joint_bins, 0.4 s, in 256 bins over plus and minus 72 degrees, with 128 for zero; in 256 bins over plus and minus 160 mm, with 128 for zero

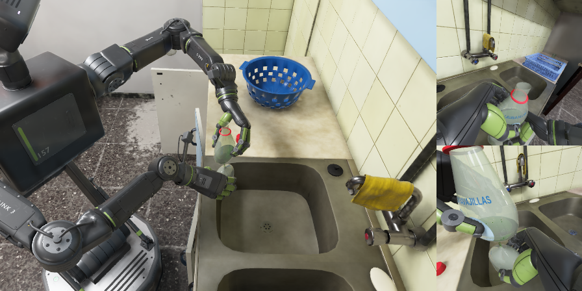R joints 71 -4 -90 85 -153 50 -63, 456 274 77, -6 71 -70, 100 9 0, 43, tips 14 16 124, 22 74 125, 3 74 125, -13 70 121, -27 70 109. L joints -24 93 24 116 -69 35 -141, 454 279 202, 6 -73 -68, -100 -9 1, 44, tips 15 -14 125, 21 -73 126, 4 -75 126, -13 -73 122, -28 -70 109. Torso joints 363. Camera 774 -253 837, -38 59 -71, 82 57 3

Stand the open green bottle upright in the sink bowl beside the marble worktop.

128 128 128 128 128 128 128 74 128 128 128 128 128 128 128 128 128 128 128 128 128 128 128 128 128 128 128 128 128 128 75 130 113 124 127 134 126 128 130 127 128 128 128 128 127 128 128
